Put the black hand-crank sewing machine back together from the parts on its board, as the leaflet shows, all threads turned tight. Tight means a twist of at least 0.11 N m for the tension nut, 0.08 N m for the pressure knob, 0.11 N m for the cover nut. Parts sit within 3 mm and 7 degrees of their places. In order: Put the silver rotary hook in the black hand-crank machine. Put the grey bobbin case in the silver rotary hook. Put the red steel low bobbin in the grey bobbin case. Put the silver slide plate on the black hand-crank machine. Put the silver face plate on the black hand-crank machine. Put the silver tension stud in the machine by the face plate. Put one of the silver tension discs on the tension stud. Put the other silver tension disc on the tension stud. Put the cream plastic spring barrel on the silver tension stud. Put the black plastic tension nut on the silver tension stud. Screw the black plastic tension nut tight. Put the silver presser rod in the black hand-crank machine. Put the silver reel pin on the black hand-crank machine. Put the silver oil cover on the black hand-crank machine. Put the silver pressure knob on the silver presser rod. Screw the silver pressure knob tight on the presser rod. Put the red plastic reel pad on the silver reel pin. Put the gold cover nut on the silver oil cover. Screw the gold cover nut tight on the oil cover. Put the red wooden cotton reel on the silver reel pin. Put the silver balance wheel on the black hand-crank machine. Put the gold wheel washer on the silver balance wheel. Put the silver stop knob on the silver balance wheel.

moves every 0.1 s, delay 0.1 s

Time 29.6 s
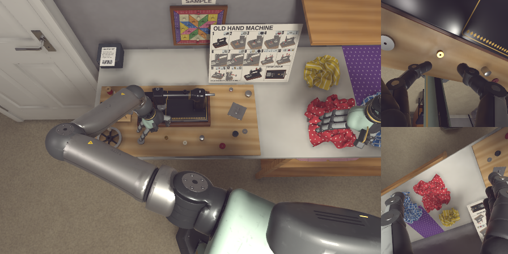C570 R620694313500600499409500541126t500425645i523574647m500574647r477574647e656603249 L467771347521598498593481533039t500529645i523398629m500472646r477397629e417660296

L558502486502517500500
L559502489502517501500
L559502492502517502500e528531537
L561502494501518503500e536530543
L559501498501519504500e545527546
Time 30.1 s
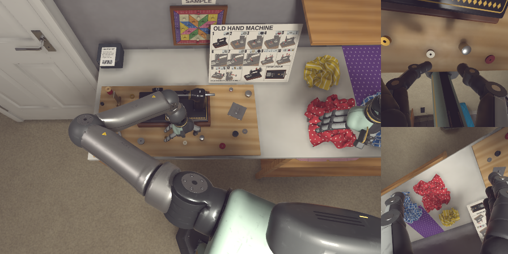C570 R620694313500600499409501541126t500425645i523574647m500574647r477574647e656603249 L498773340518598496598482501040t500530645i523398629m500472646r477397629e426673309

L560502499501520505500e553527546
L561502502501521506500e564518548
L560503505500521506500e573501548
L560504509499522507500e583486546
L557505512499523508500e590478538
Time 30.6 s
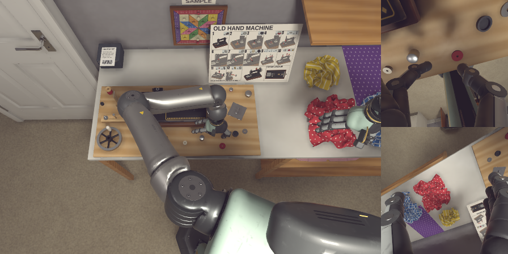C570 R620694313500600499409501541126t500425645i523574647m500574647r477574647e656603248 L530775341507600493593491464040t500530645i523398629m500472646r477397629e457682334

L547508512499520508500e583478525
L536512510499516506500e568486513
L520516505499510503500e542500504
L506516501500504501500e517509499
L499512499
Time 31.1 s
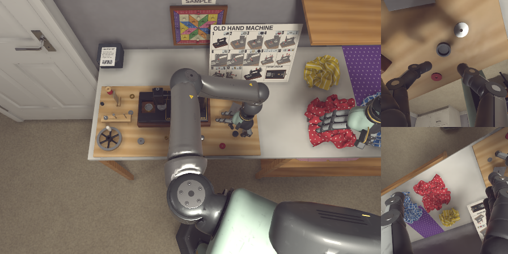C570 R621694313500600499409500541126t500425645i523574647m500574647r477574647e656603248 L552781347491599490577501436040t500530645i523398629m500472646r477397629e494675345

hold
hold
hold
hold
L500501499
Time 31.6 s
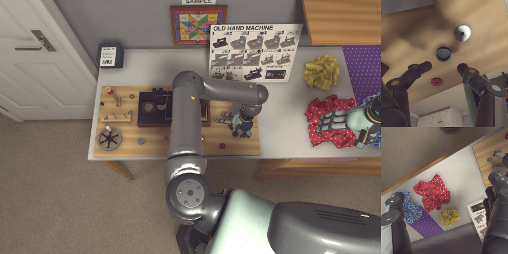C570 R620694313500600499409500541126t500425645i523574647m500574647r477574647e656603248 L552784347491599491577501436040t500530645i523398629m500472646r477397629e495677345

L499503500
L499505500
L500505500
L500505500501500500500
L500504500
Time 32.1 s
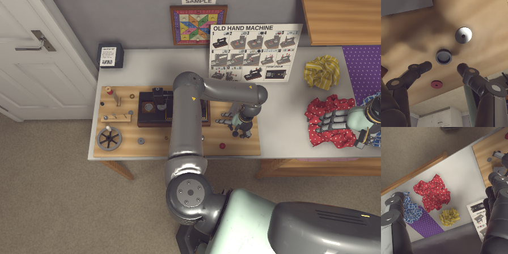C570 R620694313500600499409500541126t500425645i523574647m500574647r477574647e656603248 L552786347491599491577501436040t500530645i523398629m500472646r477397629e496678345

L500504500
L499505500
L499505499
L500505499
L500504499
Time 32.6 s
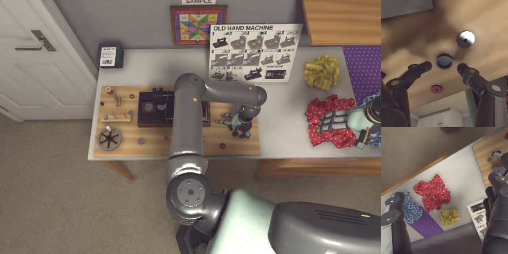C570 R620694313500600499409500541126t500425645i523574647m500574647r477574647e656603248 L552789348491599491577501436040t500530645i523398629m500472646r477397629e497680344

L499503499
L499502499
L500502499
L500502499
L499502499
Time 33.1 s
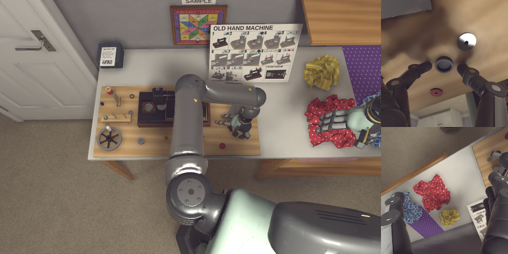C570 R620694313500600499409500541126t500425645i523574647m500574647r477574647e656603248 L552791348491599491577501436040t500530645i523398629m500472646r477397629e497681344

L500499499
L499499499
hold
hold
hold
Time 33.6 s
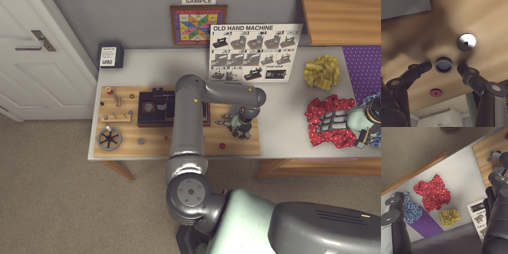C570 R620694313500600499409500541126t500425645i523574647m500574647r477574647e656603248 L552791348491599491577501436040t500530645i523398629m500472646r477397629e497681344

hold
Lt500498500m500501500
L499499500t500495500m500505500
hold
L499499500t500495500
Lt500495500m500504500
Lt500495500m500504500
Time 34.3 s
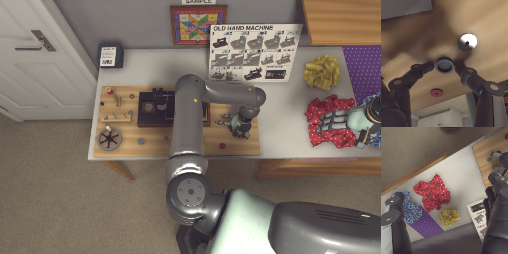C570 R620694313500600499409500541126t500425645i523574647m500574647r477574647e656603248 L552791348491599491577501436031t500526645i523398629m500477646r477397629e497681344

Lt500495500m500504500
L499500499t500499500m500502500
Lt500496499i500503503m500507498r500504503
L499501499i500505504r500506505
Lt500495499i500506505m500508498r500506505
Li500506505m500507498r500506505
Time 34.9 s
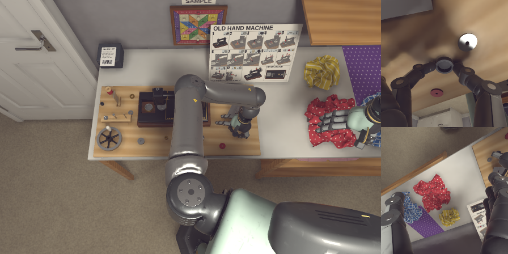C570 R620694312500600499409500541126t500425645i523574647m500574647r477574647e656603248 L552791348491599491577501436026t500523645i523401632m500479647r477401632e497681344

Li500506505r500506505
Li500507505r500507505
Li500506504r500504503
L500498499
L500494499i500504503r500501501
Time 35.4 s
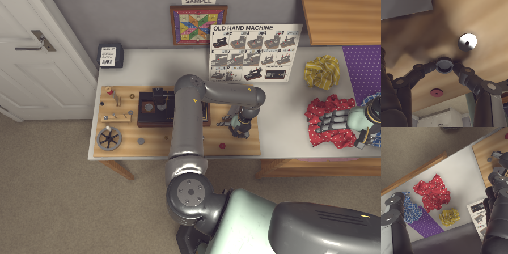C570 R620694312500600499409500541126t500425645i523574647m500574647r477574647e656603248 L552791348491599491577501436026t500523645i523410638m500479646r477409639e497681344

L500488499
L499480499t500495498r500499499
L498475498500498500500i500501500r500497498
L486472496502491500500i500499499
L472471494503483500500i500499499r500500499
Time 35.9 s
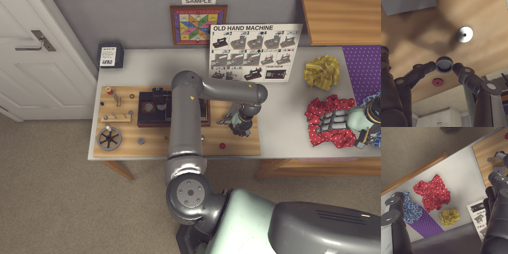C570 R620694313500600499409500541126t500425645i523574647m500574647r477574647e656603248 L551782347492599492578501438025t500522645i523413641m500479646r477408638e495677345

L456474491504479499500i500501500r500500499
L446476491505478499500r500501500
L441480492504479499500r500505503
L440482494504481498500
L440485497504482498500
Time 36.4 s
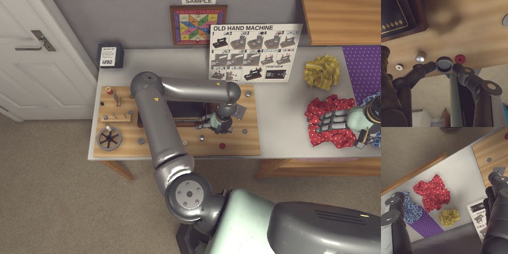C570 R620693313500600499409500541126t500425645i523574647m500574647r477574647e656603248 L525770344496600497596503472025t500522645i523414641m500479646r477410639e465670340

L439487499503482499500
L440489501502482499500
L440491503502483499500
L440493506502484499500
L439495509502483499500
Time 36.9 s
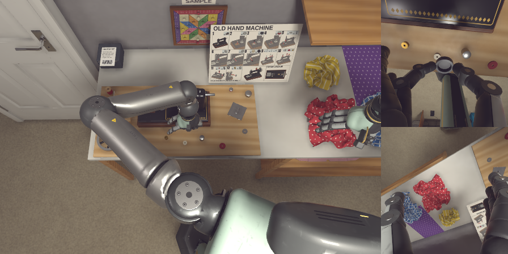C570 R620693313500600499409500541126t500425645i523574647m500574647r477574647e656603248 L488764346500600502600500508025t500522645i523414641m500479646r477413641e428665313

L440496512502483499500
L440497514501484499500
L442499517501484499500
L442500520500484499500
L444502524499484498500
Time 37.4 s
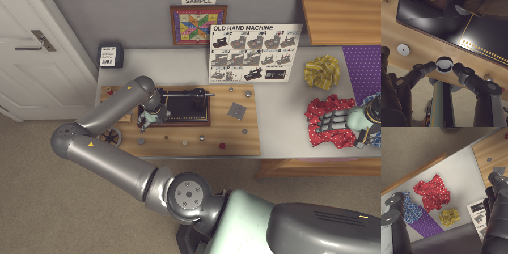C570 R620693313500600499409500541126t500425645i523574647m500574647r477574647e656603248 L459763354502600504593497536025t500522645i523414641m500479646r477413641e418663297

L448503529498483498500
L465506537495483498500
L483509545492484497500e529507552
L505512540492489497500e536506555
L519514529493494498500
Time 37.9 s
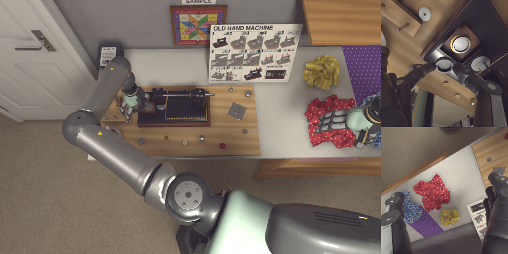C570 R620693313500600499409501541126t500425645i523574647m500574647r477574647e657603249 L440767373508600495578497562025t500522645i523414641m500479646r477413641e424665307

L516517513
L506517501
L500510497
hold
hold
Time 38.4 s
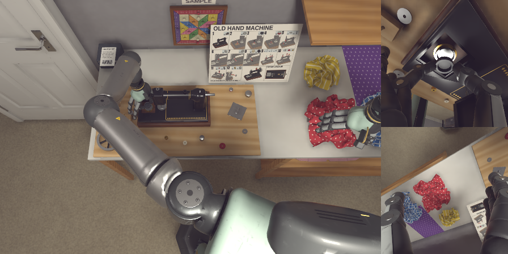C570 R620693312500600499409500541126t500425645i523574647m500574647r477574647e657603248 L446775379509599491576499565025t500522645i523414641m500479646r477413641e434668320

hold
hold
hold
L500500498
L500502498500500499500
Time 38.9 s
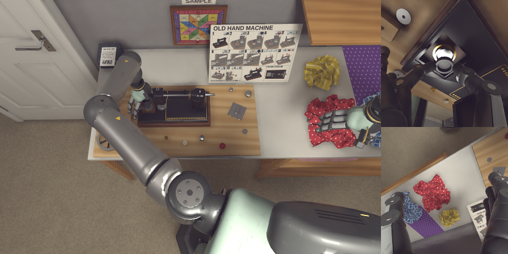C570 R620694313500600499409500541126t500425645i523574647m500574647r477574647e657603248 L446775379509599491576499564025t500522645i523414641m500479646r477413641e434668320

L501503498
L501504499
L501504500500500499500
L501504500
L501504499
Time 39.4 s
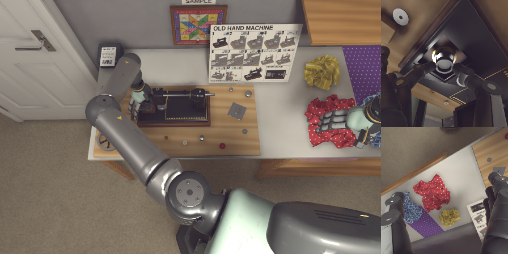C570 R620694313500600499409500541126t500425645i523574647m500574647r477574647e657603248 L446777379511599490576498565025t500522645i523414641m500479646r477413641e435669320

L501504498
L500503498500500500500
hold
L501501499
L501501499
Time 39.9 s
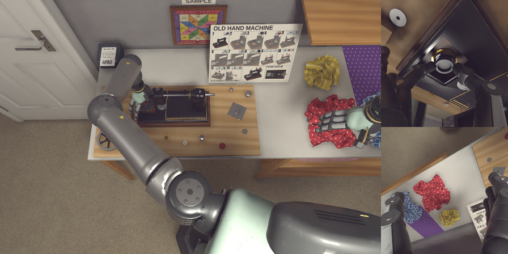C570 R620694313500600499409500541126t500425645i523574647m500574647r477574647e657603248 L446779379511599490576498564025t500522645i523414641m500479646r477413641e436670321

L500501498
L500501498
L501501498
L501501498
L501499499
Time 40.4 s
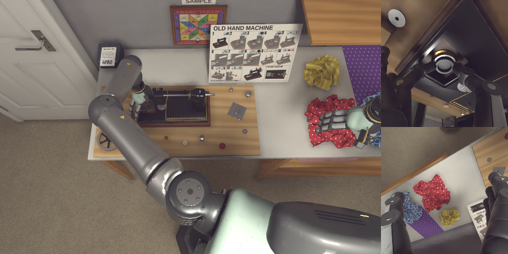C570 R620693313500600499409500541126t500425645i523574647m500574647r477574647e657603248 L446781379511599490576498565025t500522645i523414641m500479646r477413641e436671321

hold
hold
hold
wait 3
Lt500498499m500503499
Lt500501500m500500501
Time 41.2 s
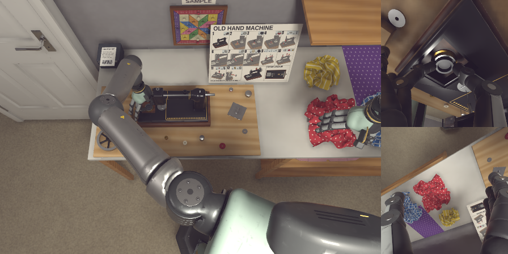C570 R620694313500600499409500541126t500425645i523574647m500574647r477574647e657603249 L446780379511599490576498564025t500522645i523414641m500479646r477413641e437671322

Lm500499500
Lt500501500
Lt500501500m500499500
L500499498t500502500m500498500
Lt500503500m500496500
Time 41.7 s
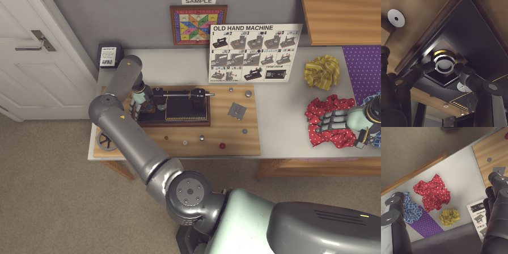C570 R620694313500600499409500541126t500425645i523574647m500574647r477574647e657603249 L446780379511599490576498564029t500524645i523414641m500478646r477413641e437671322

hold
Lm500498500
hold
L501493499
L501485499
L500480499i500493496r500493496
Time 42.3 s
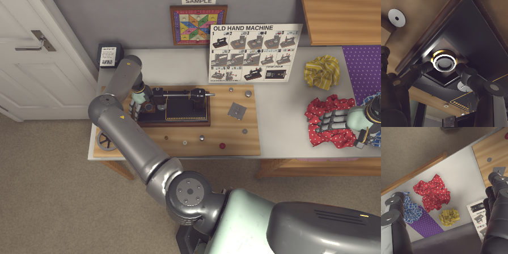C570 R620694313500600499409500541126t500425645i523574647m500574647r477574647e657603248 L446780379511599490576498564035t500527645i523414641m500475646r477413641e436670321

L499478499i500490494r500489493
L497477503i500489493r500488491
L493479508i500490493r500492493
L491482511i500493494
L491487510r500495495
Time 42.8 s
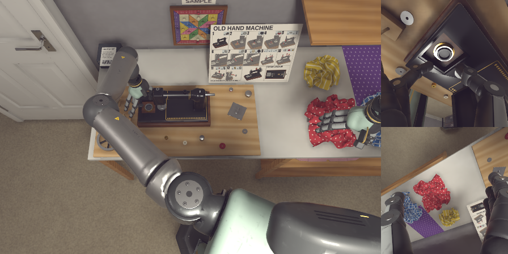C570 R620693312500600499409500541126t500425645i523574647m500574647r477574647e657603248 L444769381511599490576498564035t500527645i523402633m500475646r477403634e435667320

L494492507i500497497
Li500498498
L500498498
hold
hold
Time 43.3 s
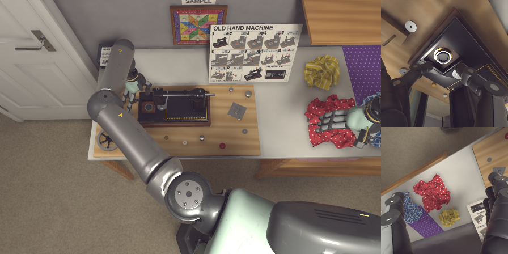C570 R620694313500600499409500541126t500425645i523574647m500574647r477574647e657603248 L441765384511599490576498564035t500527645i523402633m500475646r477403634e437666323

Li500497498
Lt500501500m500499500
Lt500509503i500497497m500492503
Lt500525505i500498498m500476504
Lt500536503i500498498m500461502
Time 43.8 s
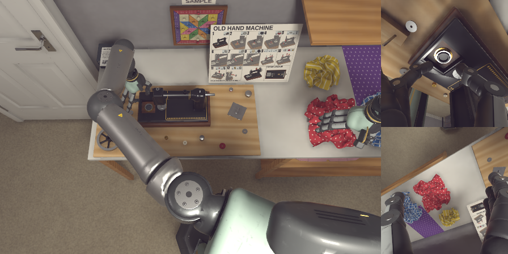C570 R620694313500600499409500541126t500425645i523574647m500574647r477574647e657603248 L441765384511599490576498564038t500528645i523400631m500473647r477403634e437666323

Lt500540498i500498498m500461498
Lt500528496m500473496
hold
Lt500510497
hold
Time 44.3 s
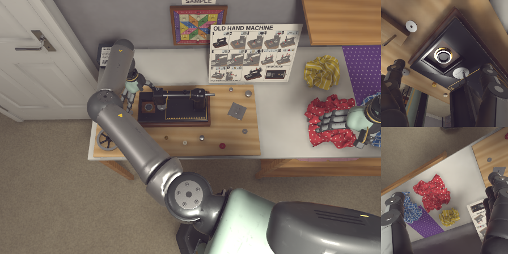C570 R620694313500600499409500541126t500425645i523574647m500574647r477574647e657603248 L441765384511599490576498564126t500571647i523398629m500428648r477403634e437666323

L501496499t500503498
L501486498t500500499
L501473498
L500462499e497483498
L500455499e498478499
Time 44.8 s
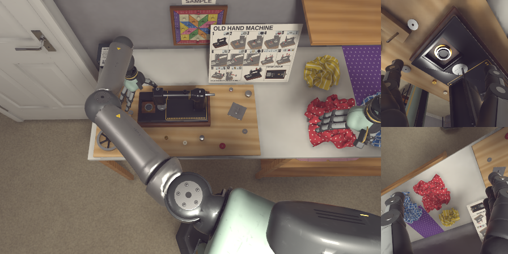C570 R620694313500600499409500541126t500425645i523574647m500574647r477574647e657603248 L441760384511599490576498564126t500575645i523398629m500426647r477403634e436665322

L501458499e502479500
Re499501503 L502462498e504475502
L502463499e506472503
L501458499e507467502
L500465498e508472503
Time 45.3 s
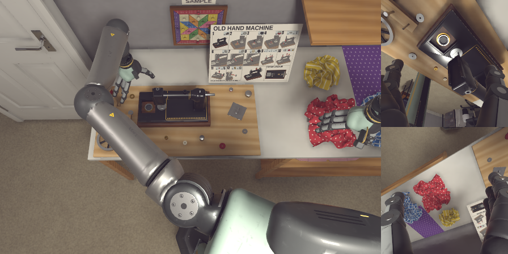C570 R620694313500600499409500541126t500425645i523574647m500574647r477574647e657603249 L442737384511599490576498564126t500576645i523398629m500426647r477403634e435648319

L500481498e506486503
Le505495504
hold
hold
hold
